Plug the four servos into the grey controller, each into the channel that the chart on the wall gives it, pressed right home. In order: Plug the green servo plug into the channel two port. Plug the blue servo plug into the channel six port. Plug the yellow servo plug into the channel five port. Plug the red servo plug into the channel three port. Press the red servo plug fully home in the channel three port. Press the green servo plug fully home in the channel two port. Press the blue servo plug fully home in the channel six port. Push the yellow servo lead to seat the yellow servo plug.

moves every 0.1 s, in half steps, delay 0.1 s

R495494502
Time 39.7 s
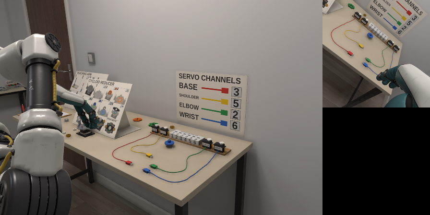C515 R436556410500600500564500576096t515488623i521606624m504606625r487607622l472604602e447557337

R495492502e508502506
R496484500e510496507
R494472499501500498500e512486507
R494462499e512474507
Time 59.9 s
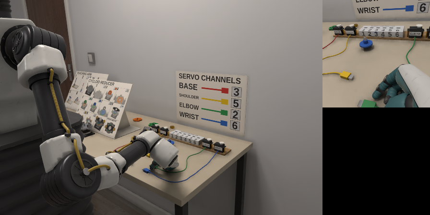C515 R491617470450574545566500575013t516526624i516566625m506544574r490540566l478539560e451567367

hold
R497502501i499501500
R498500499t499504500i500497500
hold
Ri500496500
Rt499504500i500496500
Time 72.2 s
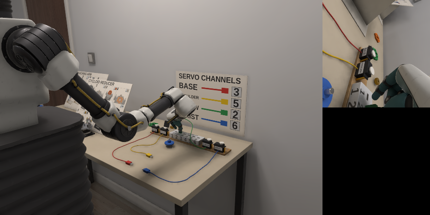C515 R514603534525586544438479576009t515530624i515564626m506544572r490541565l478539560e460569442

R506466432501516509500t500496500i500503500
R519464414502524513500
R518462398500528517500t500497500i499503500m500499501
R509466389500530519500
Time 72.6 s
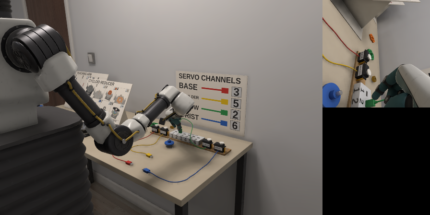C515 R516596518525587541450475583012t515527625i516566626m506544574r490541566l479539560e461575424

R501470386500532519500
R492478383497532520500
R484484387496532524500
R478494393495532528500
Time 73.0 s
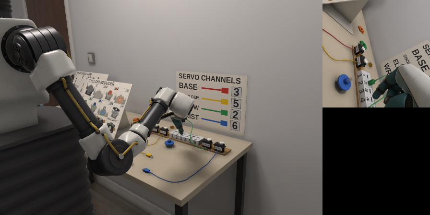C515 R515591494521591535474471592013t515527625i515566625m506543574r490541566l479539560e464572393

R471504399493532532500
R467514412494532536500
R465522422493532540500
R463528434495534545500
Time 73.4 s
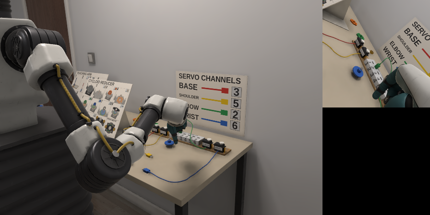C515 R509593473506596528503471596013t515527625i515566625m506543574r490541566l479539560e468556365

R460532444496534549500
R459534454499534552500
R458534462501534551500
R458534469502536549500
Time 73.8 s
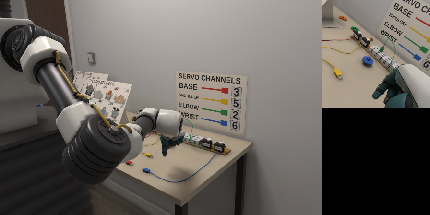C515 R499600462479593529535480591013t515527625i515566625m506543574r490541566l479539560e469542353

R456532474505534548500
R458528479505532546500
R465522484503526539500
R472516490503520528500
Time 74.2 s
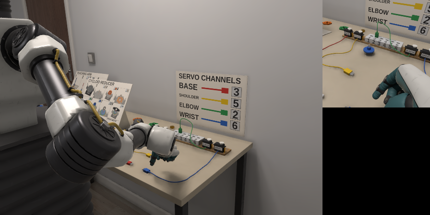C515 R491606457459583539559491581013t515527625i515566625m506543574r490541566l479539560e465541350

R479512495504516520500
R488504498502508511500
hold
R499498502
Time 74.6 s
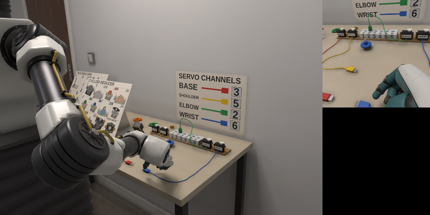C515 R486608455451574546568500573013t515527625i515566625m506543574r490541566l479539560e462542348

R499498502498500499500
hold
hold
hold
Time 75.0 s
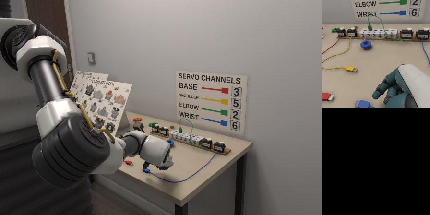C515 R486608455451574545568500573013t515527625i515566625m506543574r490541566l479539560e462542348

R499498504
R497506509
R492516523
R490526528
R493532527
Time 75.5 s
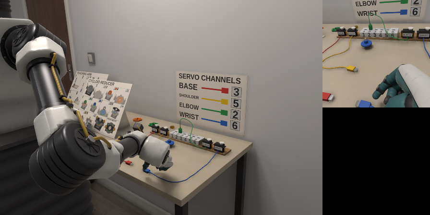C515 R485611458451574546568500573013t515527625i515566625m506543574r490541566l479539560e454552352

R493532521
R496526511
R498516506
hold
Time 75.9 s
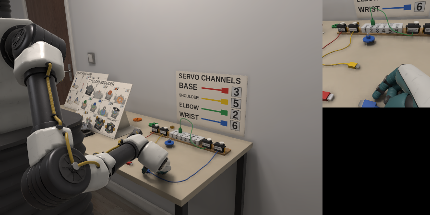C515 R484617461451574546568500573013t515527625i515566625m506543574r490541566l479539560e448560357

hold
Rt499506500i500495500
hold
Rt499506500
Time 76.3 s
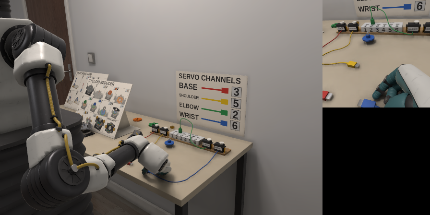C515 R484617461451574546568500573010t516529625i515565626m506543574r490541566l479539560e448561357

Rt499506500i501494500
Rt499506500i501495500
Rt498504500i500498500
Rt499508497i501493497m500500499l500500499
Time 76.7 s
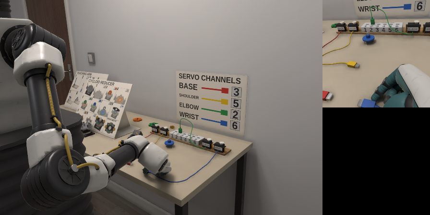C515 R484617461451574546568500573004t517533626i516561626m506543574r490541566l479539560e448560357

Rt500514495i502487495m500500497r500500497l501500497
Rt500519493i503482493
Ri503484494m500500497r500500497
Ri503483494m500500497r500500497l501500497
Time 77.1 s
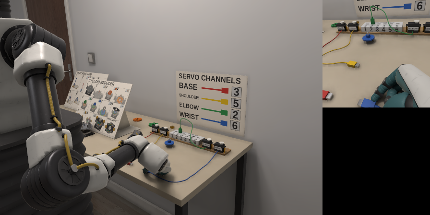C515 R484617461451574546568500573002t517534625i516559625m506543572r490541563l479539557e448561357

Rm500500497
Rm500500497r500500497
R499498502m500500497r500500497l500500498
R501488503501500498500
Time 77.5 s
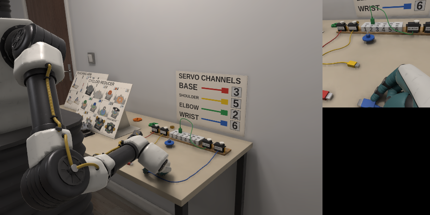C515 R484617461451574546568500573002t517534625i516559625m506544568r490540560l479539555e448561357

R503474503t500515495i502486495m500500497r500501497l500501498
R511458506500496494500t501510497i501491497m500500497l500501498
R518448510498492487500t501508498i500492498
R530440517500488477500m500501498r500501499l500501499
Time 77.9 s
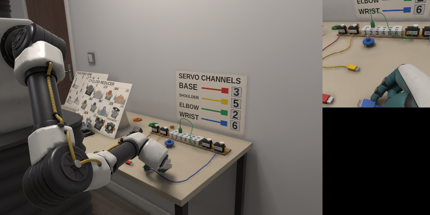C515 R486612462453576545567498574003t516534625i516560626m506544565r490541557l479540552e454556355

R543436523498484468500
R555436532497478459500r499502499l500501500
R563436537497472454500
R567442540498470451500
